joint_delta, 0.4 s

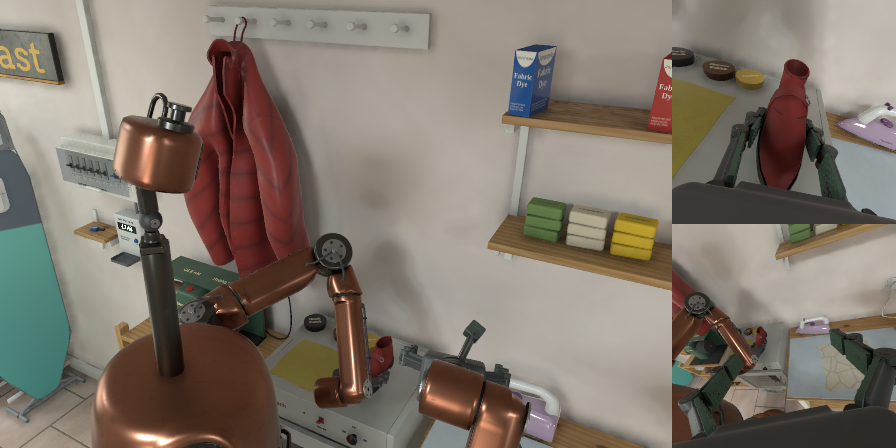R joints 61 64 4 98 -73 91 -6, 501 -215 514, 44 75 -49, 84 -53 -6, 138. L joints 105 39 -122 121 -129 101 156, 520 292 69, 64 64 -43, 71 -70 1, 63. Torso joints 467. Camera 96 -945 1181, 22 87 -43, 97 -26 -2

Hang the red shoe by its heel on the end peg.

R499500501502500500500500 L679724588577639353302488
